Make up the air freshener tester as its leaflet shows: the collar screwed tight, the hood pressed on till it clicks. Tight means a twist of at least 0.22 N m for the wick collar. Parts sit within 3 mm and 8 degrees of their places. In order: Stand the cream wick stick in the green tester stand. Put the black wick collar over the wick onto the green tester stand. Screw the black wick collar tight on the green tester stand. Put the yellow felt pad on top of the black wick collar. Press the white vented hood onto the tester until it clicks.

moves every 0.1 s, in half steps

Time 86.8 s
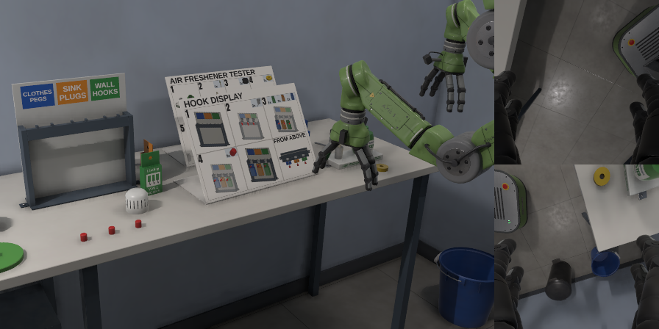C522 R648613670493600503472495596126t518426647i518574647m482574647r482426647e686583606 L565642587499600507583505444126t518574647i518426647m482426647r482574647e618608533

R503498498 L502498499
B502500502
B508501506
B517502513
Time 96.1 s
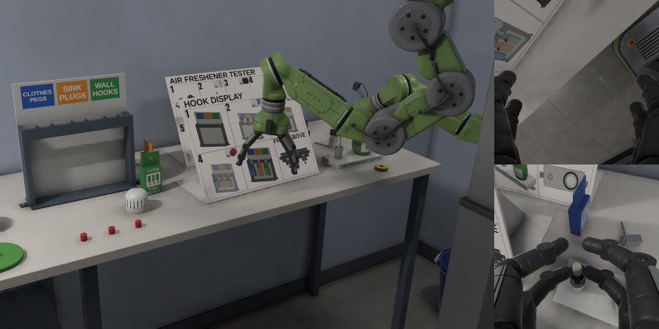C522 R577644692438563546559500580010t518486644i518512643m482512643r482488643e677623620 L517642603496600506598505479126t518574647i518426647m482426647r482574647e585608573

Rr500493503
R502498499r500492503
Rr500497501
hold
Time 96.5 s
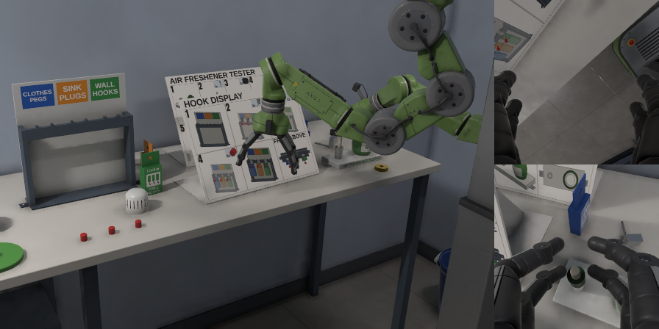C522 R577644693438563546559500580025t518479646i518520646m482520646r482480647e677623620 L516642603496600506598505479126t518574647i518426647m482426647r482574647e585608573

hold
hold
hold
Rt500503500i500497500m500497500r500503500
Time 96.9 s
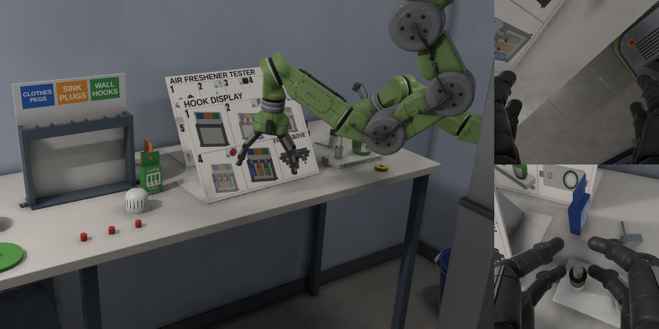C522 R577644692438563546559500580025t518479646i518520646m482521646r482480647e677623620 L516642603496600506598505479126t518574647i518426647m482426647r482574647e585608573

Rt500504500i500496500m500495500r500505500
Rt500504500i500496500r500505500
Rt500504500i500496500m500495500r500505500
Rt500504500i500496500m500495500r500505500
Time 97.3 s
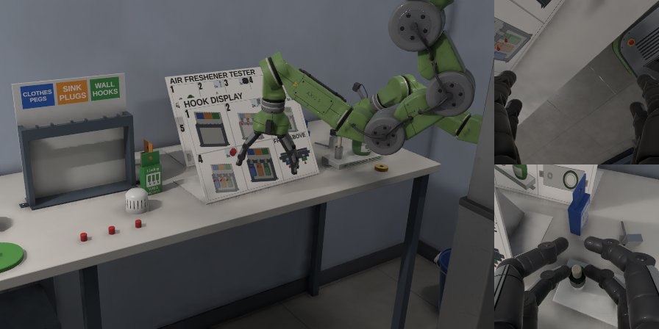C522 R577644693438563546559500580016t518484646i518516646m482516646r482485647e677623620 L516642603496600506598505479126t518574647i518426647m482426647r482574647e585608573

Rt500504500i500496500m500495500r500505500
Rt500504500i500495500m500495500r500505500
Rt500504500i500495500m500499500r500501500
Rt500504500i500495500m500500499
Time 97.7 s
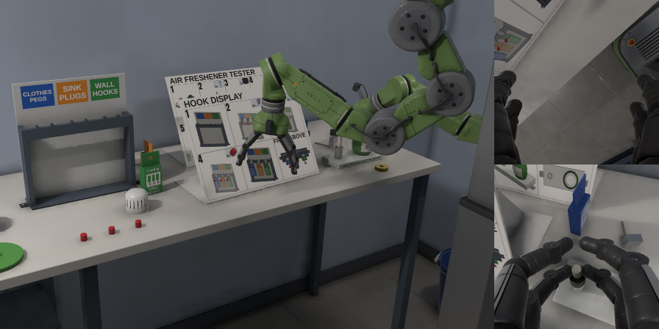C522 R577644692438563546559500580004t518490646i518510647m482513647r482487647e677623620 L516642603496600506598505479126t518574647i518426647m482426647r482574647e585608573

Rt500504500i500495500m500500499
Rt500504500i500495500
Rt500504500i500496500
Rt500502498i500495497m500494498r500507497
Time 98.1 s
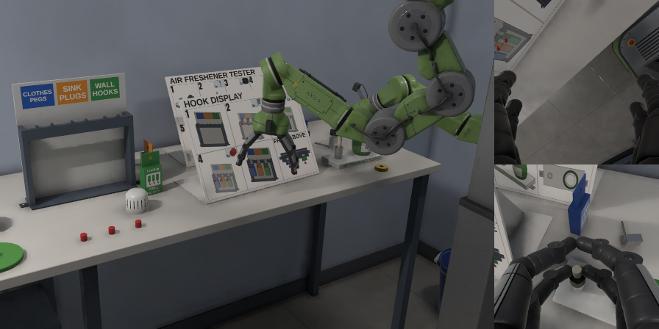C522 R577644692438563546559500580000t518493647i518507647m482514647r482487647e677623620 L516642603496600506598505479126t518574647i518426647m482426647r482574647e585608573

Rt500507496i500489494m500487495r500514494
R502496499t500511493i500482490m500481491r500520490
R502484499t500512494m500480491r500520491
R502470499
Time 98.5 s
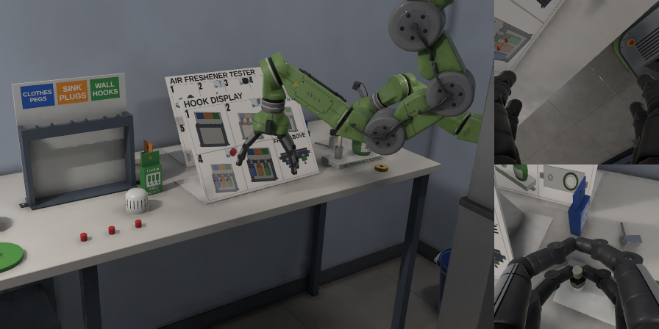C522 R577642693438563546559500580000t518494645i518505645m482512646r482490646e677623621 L516642603496600506598505479126t518574647i518426647m482426647r482574647e585608573

R503458498r500519491
R503452498
R502448499
R503454500
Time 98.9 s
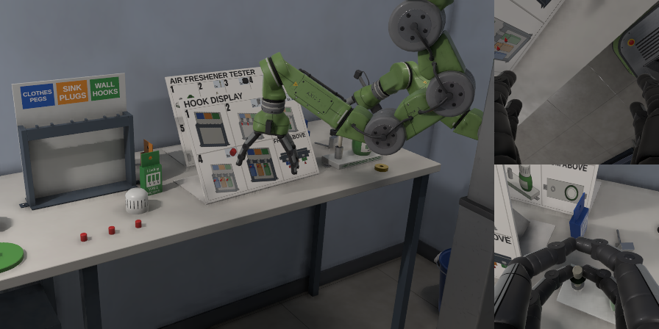C522 R577634692438563546559500580000t518494645i518505645m482512646r482490646e675621622 L516642603496600506598505479126t518574647i518426647m482426647r482574647e585608573

R502470499
hold
R502498499
hold
R506494501
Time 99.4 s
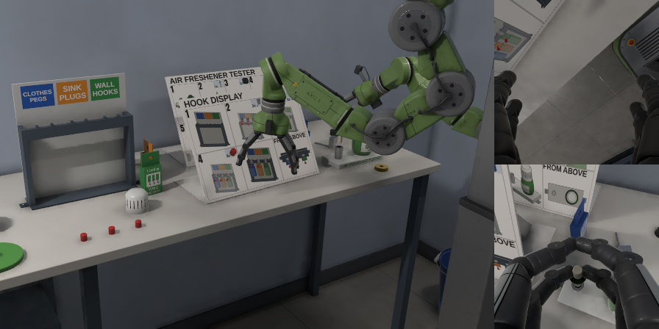C522 R577630693438563546559500580000t518494645i518505645m482512646r482490646e674621623 L516642603496600506598505479126t518574647i518426647m482426647r482574647e585608573

R517476510500504500500
R533456518500508500500
R546438526500512500500
R556434533500514500500
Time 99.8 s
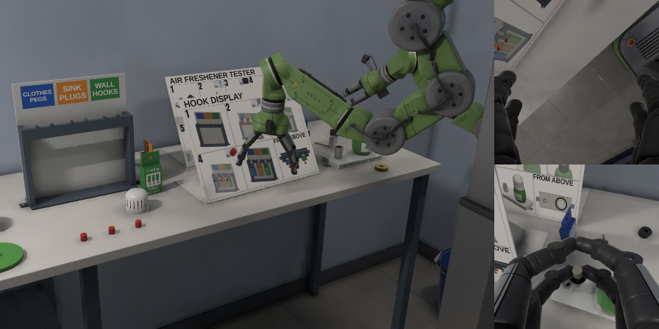C522 R582622696440563549563500577000t518494645i518505645m482512646r482490646e674620623 L516642603496600506598505479126t518574647i518426647m482426647r482574647e585608573

R564452540500516500500
R566474543500518500500
R560490538500516500500
R547496527500514500500
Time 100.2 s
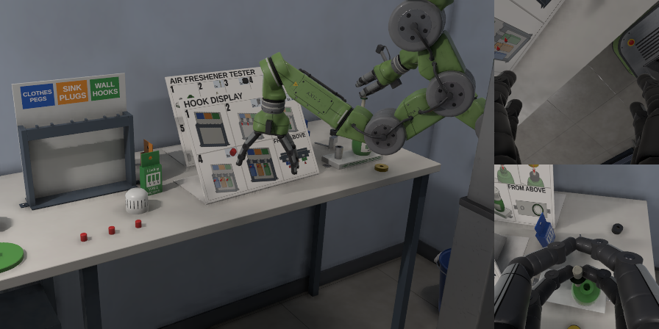C522 R596615705446563556572501569000t518494645i518505645m482512646r482490646e674618624 L516642603496600506598505479126t518574647i518426647m482426647r482574647e585608573

R528500514
hold
hold
hold
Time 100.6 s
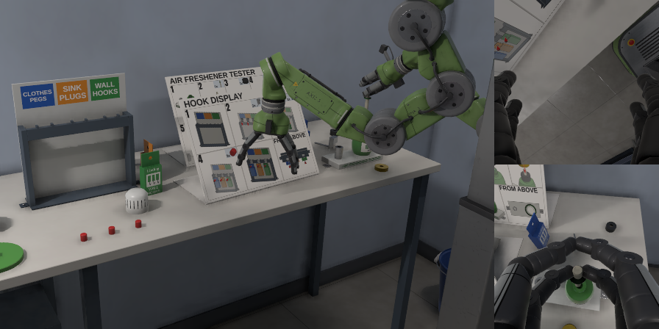C522 R598616707447563557574500567000t518494645i518505645m482512646r482490646e675618623 L516642603496600506598505479126t518574647i518426647m482426647r482574647e585608573

hold
R503510500
R506520501
R506524501
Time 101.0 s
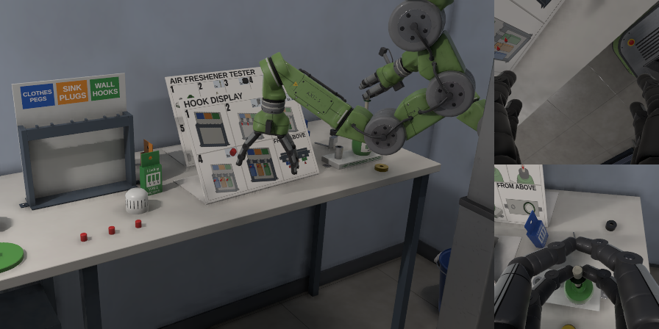C522 R599618707447563557574500567000t518494645i518505645m482512646r482490646e676619623 L516642603496600506598505479126t518574647i518426647m482426647r482574647e585608573

R504520499
R502520499
R502524499
R502536499
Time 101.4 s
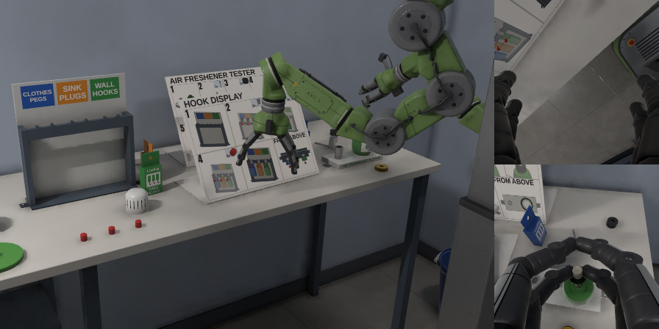C522 R599623707447563557574500567000t518494645i518505645m482512646r482490646e677620621 L516642603496600506598505479126t518574647i518426647m482426647r482574647e585608573

R503548498
R503554498
R503554498
R500548497
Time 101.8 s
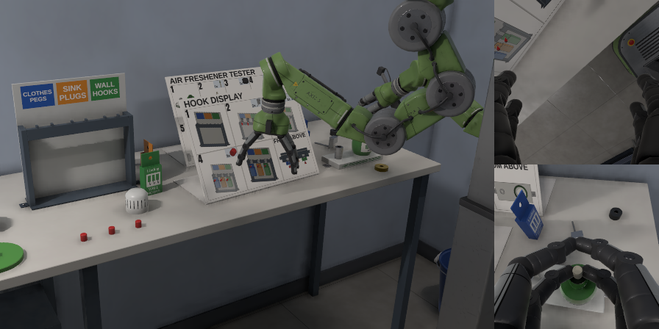C522 R599634707448563557574500567000t518494645i518505645m482512646r482490646e680621618 L516642603496600506598505479126t518574647i518426647m482426647r482574647e585608573

R500538497
R502528499
R502518499
hold
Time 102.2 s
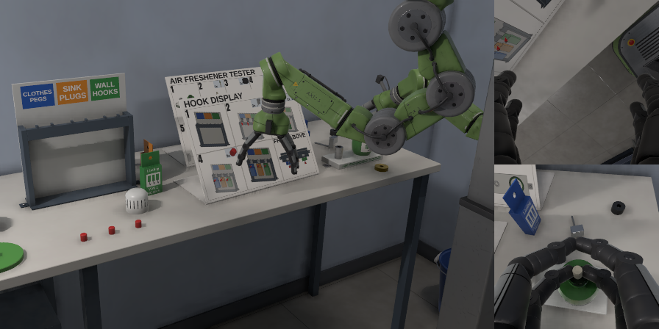C522 R599640707447563557574500567000t518494645i518505645m482512646r482490646e681622617 L516642603496600506598505479126t518574647i518426647m482426647r482574647e585608573

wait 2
Rt500507496i500487493m500485493r500515493
Rt500492500i500504499m500500498r500499498
Rt500476501i500524501m500518500r500481500
Rt500474502i500531502m500524501r500474501
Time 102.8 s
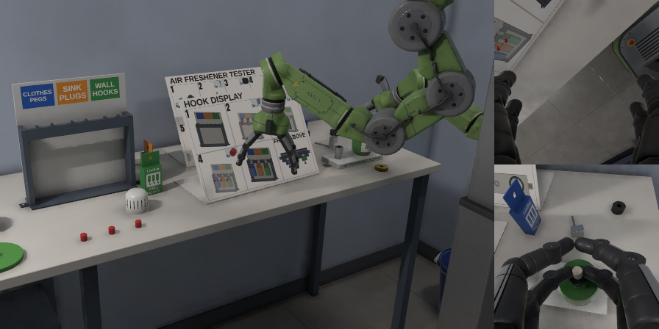C522 R599640707447563557574500567008t518485646i518510645m482515645r482486645e681622617 L516642603496600506598505479126t518574647i518426647m482426647r482574647e585608573

Rt500479501m500523501r500476501
R503498498t500490500m500512500r500487500
Rm500504500r500496500
hold
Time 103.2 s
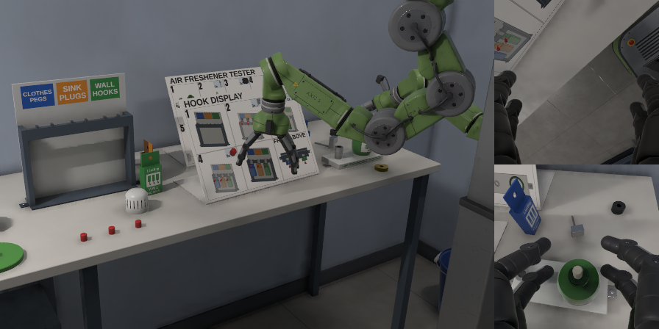C522 R599640707447563557574500567054t518465647i518535647m482536646r482464646e681622616 L516642603496600506598505479126t518574647i518426647m482426647r482574647e585608573

R502494499t500497500i500503500m500502500r500498500
R500478500t500495500i500506500m500504500r500495500
R497466502m500504500
R480474520500504500500t500497500
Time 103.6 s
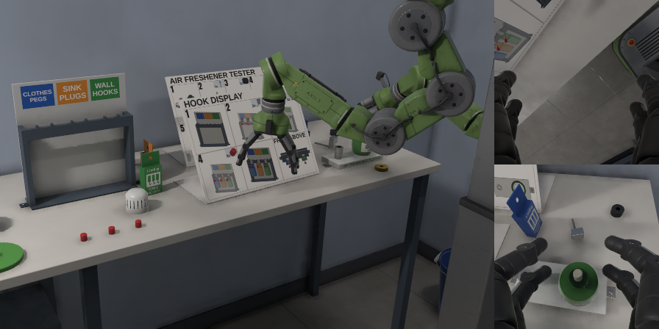C522 R598636707447563557574500567063t518460646i518540647m482539646r482460647e680622618 L516642603496600506598505479126t518574647i518426647m482426647r482574647e585608573

R460494537499508498500
R442516557496512498500
R435532570496514498500
R438540582496516498500
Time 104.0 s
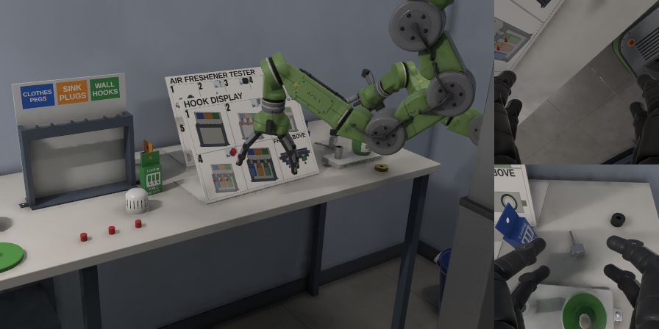C522 R588639718453565560579501562066t518459646i518541647m482540646r482459647e669621629 L517642603496600506598505479126t518574647i518426647m482426647r482574647e585608573

R452540587498516497500
R468542592498518497500
R482544597496518498500
R497542598496518498500
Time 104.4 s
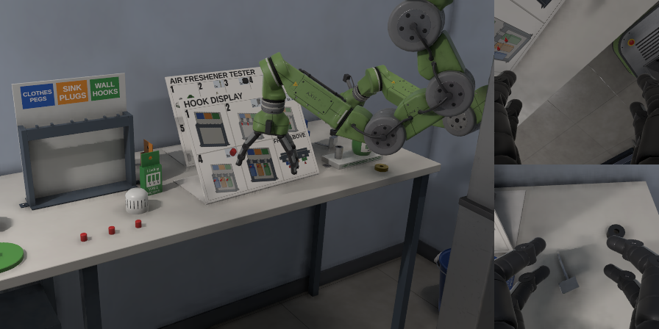C522 R579648738462568563586500551066t518459646i518541647m482540646r482459647e656617643 L516642603496600506598505479126t518574647i518426647m482426647r482574647e586608573

R512540598496516498500
R526538593499516498500
R532534585499514498500
R532528568497510500500
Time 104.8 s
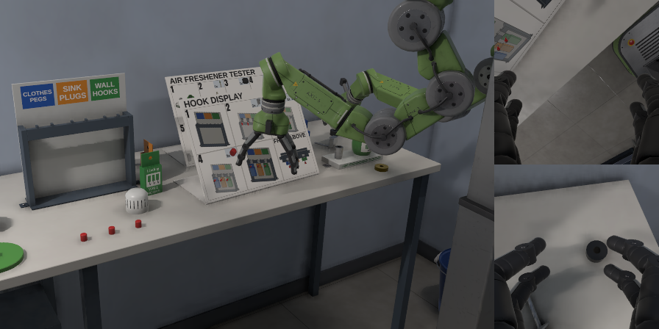C522 R582655755469569565590500543066t518459646i518541647m482540646r482459647e650611656 L516642603496600506598505479126t518574647i518426647m482426647r482574647e586608573

R528518552497508500500
R517510527
R509502509
hold
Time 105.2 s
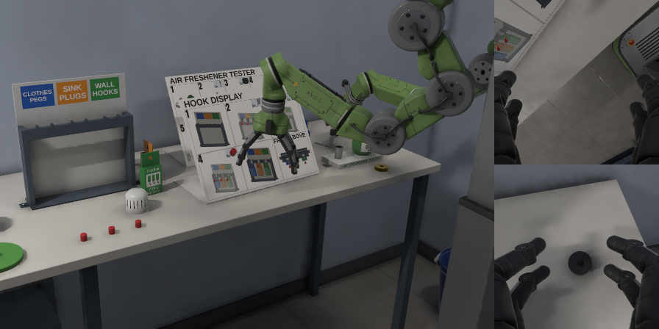C522 R586659764473571565592500538066t518459646i518541647m482540646r482459647e649608661 L516642603496600506598505479126t518574647i518426647m482426647r482574647e586608573

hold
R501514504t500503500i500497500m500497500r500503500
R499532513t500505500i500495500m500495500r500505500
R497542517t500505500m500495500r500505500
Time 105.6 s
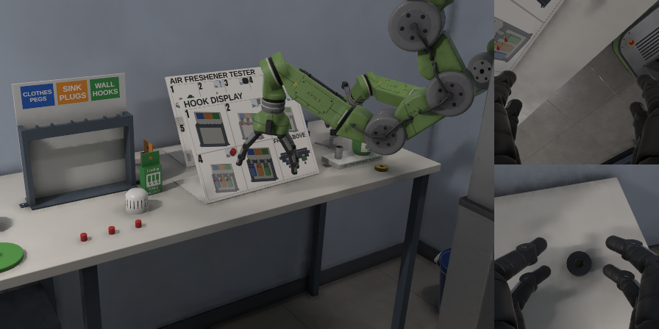C522 R586662766473571565592500538061t518462647i518539647m482538646r482461647e648607662 L517642603496600506598505479126t518574647i518426647m482426647r482574647e586608573

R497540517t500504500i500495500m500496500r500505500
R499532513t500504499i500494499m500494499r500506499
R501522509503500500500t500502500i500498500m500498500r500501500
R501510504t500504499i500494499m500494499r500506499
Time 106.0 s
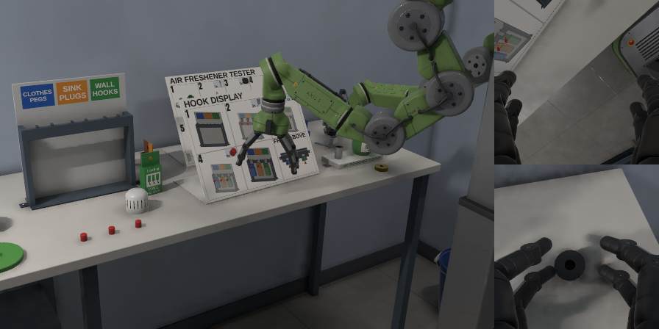C522 R585669769473570566592500538051t518466646i518533646m482533646r482467646e645604667 L516642603496600506598505479126t518574647i518426647m482426647r482574647e586608573

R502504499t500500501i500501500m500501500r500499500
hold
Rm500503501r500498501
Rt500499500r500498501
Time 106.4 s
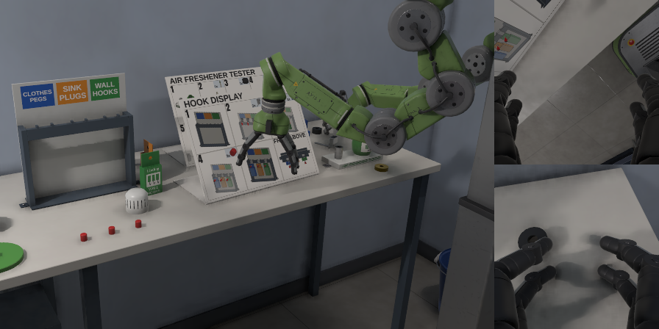C522 R585670769473570566592500538050t518467647i518533646m482533646r482467646e645604667 L516642603496600506598505479126t518574647i518426647m482426647r482574647e586608573

hold
R502492499t500496500i500504500m500504500r500494501
R503474498t500496500m500505500r500493501
R496456498m500504500r500495500
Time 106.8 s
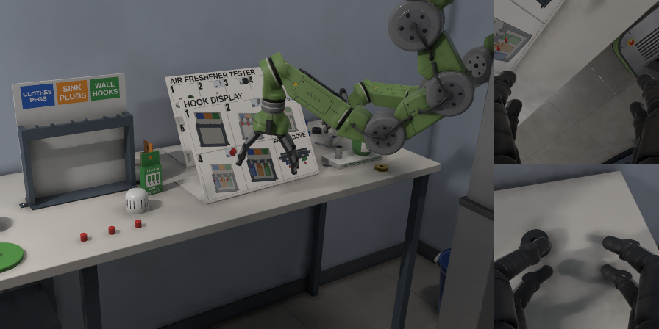C522 R585668769473570566592500538057t518463647i518536646m482536647r482463647e646605666 L516642603496600506598505479126t518574647i518426647m482426647r482574647e586608573

R480450500500498500500r500499499
R460456499500496500500
R446470500500494500500
R443484500500494500500
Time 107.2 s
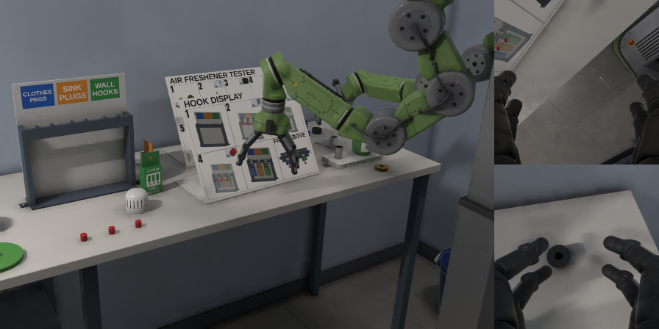C522 R576660769471570565591500541059t518462647i518537646m482538647r482462646e642601668 L517642603496600506598505479126t518574647i518426647m482426647r482574647e586608573

R450490499500494500500
R467492499
R486494498
hold
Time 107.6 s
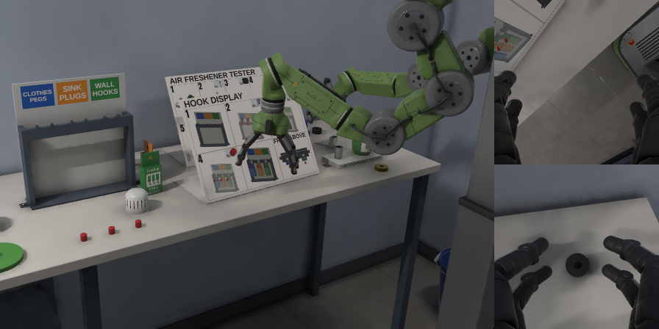C522 R570659769470570565590499543059t518462647i518537646m482538647r482462646e637595671 L516643603496600506598505479126t518574647i518426647m482426647r482574647e586608573

R503496498
hold
L502500499
Re501508502 L500506500e497508502
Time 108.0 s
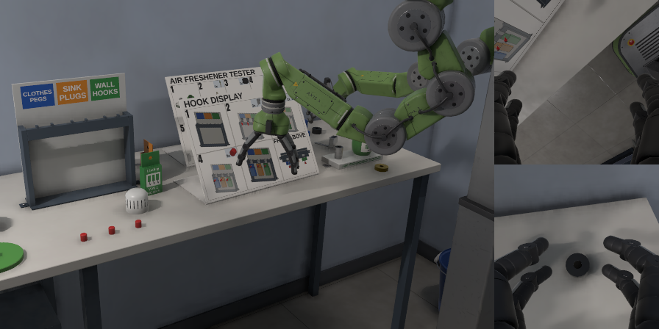C522 R570659769470570565590500543059t518462647i518537646m482538647r482462646e637595671 L516642603496600506598505479126t518574647i518426647m482426647r482574647e586608573

R503496500e503520498 L502514499e498516501
Re505530496 L503524500e498526501
Re505534496 L503530498e498532501
Re505538496 L502534499e498536501
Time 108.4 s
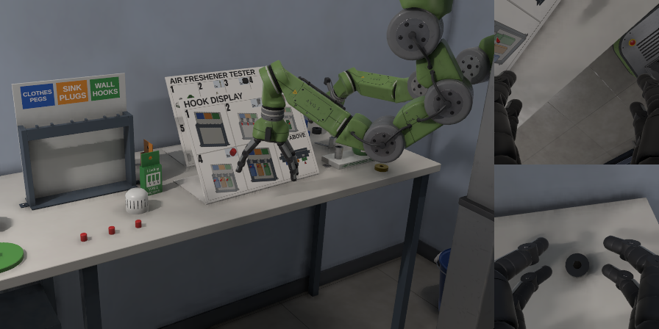C522 R570659769469570565590500543059t518462647i518537646m482538647r482462646e638601670 L516648603496600506598505479126t518574647i518426647m482426647r482574647e586613573

Re503536498 L502536499e498538501
Re502534499 L502534499e498536501
Re502530499 L502532499e498534501
R502498499e500524500 L502526499e498528501
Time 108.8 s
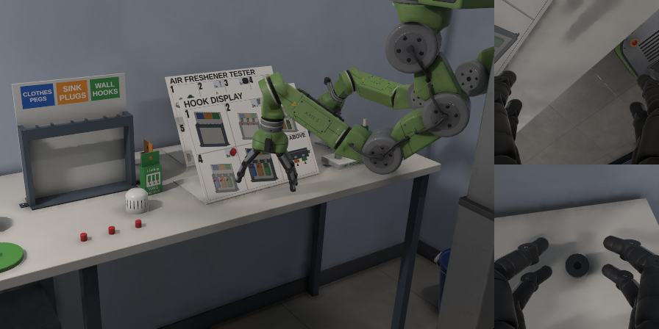C522 R570658770469570565590500543059t518462647i518537646m482538647r482462646e638609669 L516656603497600506598505479126t518574647i518426647m482426647r482574647e586620573

Re500516500 L503518500e498520501
L504508499
L503502498
hold
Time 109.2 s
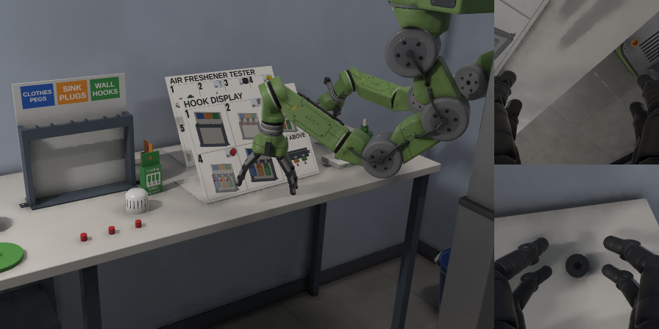C522 R570658769470570565590500543059t518462647i518537646m482538647r482462646e638611669 L517657603496600506598505479126t518574647i518426647m482426647r482574647e586623573

hold
hold
R500516503t500504500i500497500m500496500r500504500
R499532508t500503500i500496500
R497544512t500508499i500489499m500489499r500511499
